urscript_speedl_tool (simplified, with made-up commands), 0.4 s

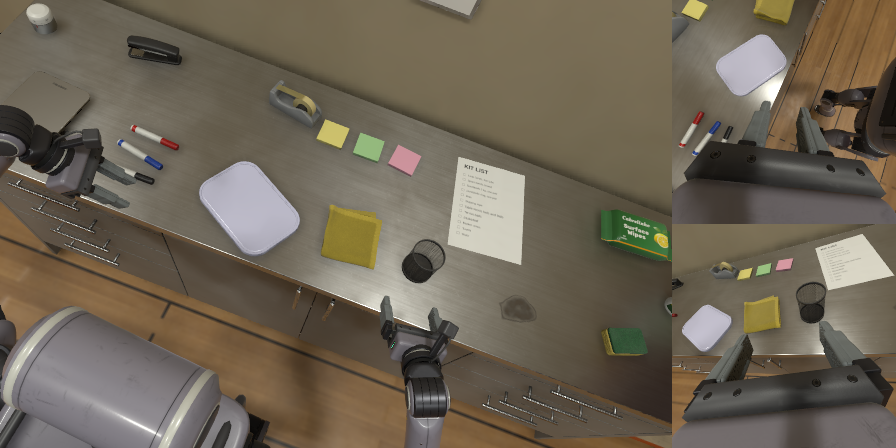R 295 888 252, 8 53 85, 98 10 -16, 94. L -271 808 432, 60 80 1, -8 7 -99, 38. Camera 1089, 14 89 44, 99 -16 0

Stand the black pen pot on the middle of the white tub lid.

right: speedl(in_tool([-0.028, 0.081, 0.128, -0.08, 0.20, -0.08]), a=5)
right: rq_move(0)
left: speedl(in_tool([-0.113, -0.188, 0.112, 0.16, -0.40, 0.29]), a=5)
left: rq_move(152)
